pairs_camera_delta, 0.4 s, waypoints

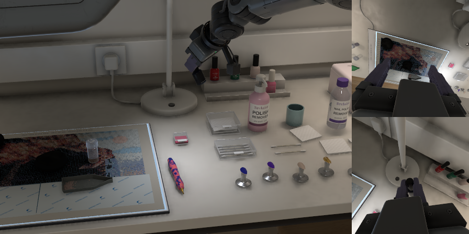R 46 -136 1280, -31 35 88, 70 -54 47, 17. L -316 -198 1128, 1 89 45, 97 -11 20, 94. Base. Camera 607, -1 -89 -45

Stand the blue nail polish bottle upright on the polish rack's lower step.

R: position x=+0 y=+0 z=+0 grip=-17 | L: position x=+0 y=+0 z=+0 | base forward=+9 left=-8 turn_left=+0.4
